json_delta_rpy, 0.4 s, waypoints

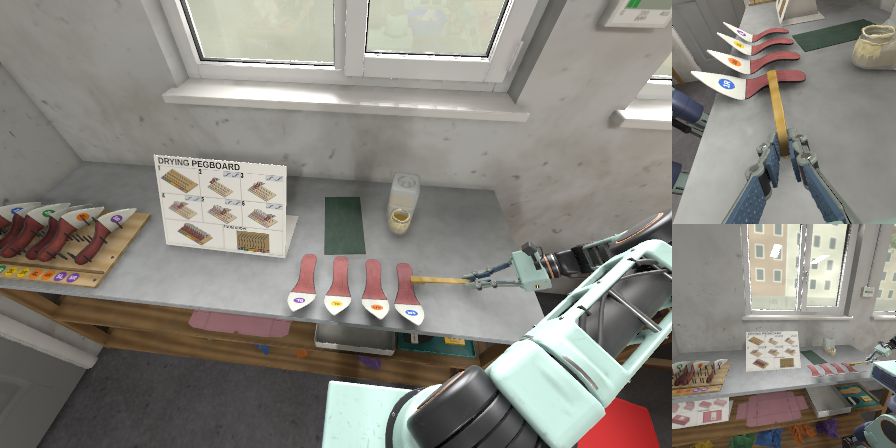R 441 -212 41, 2 80 -59, 100 4 9, 13. Base. Head 6 49. Camera -2 142 762, 66 7 -75, 10 -99 0

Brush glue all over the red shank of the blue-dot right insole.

{"arm": {"position": {"x": -1.4, "y": 50.6, "z": 1.8}, "rotation": {"roll": -0.1, "pitch": -0.1, "yaw": -0.1}, "grip": 0.07}, "base": {"forward": 0.0, "left": 0.2, "turn_left": 0.0}, "head": {"pan": -0.2, "tilt": -0.1}}
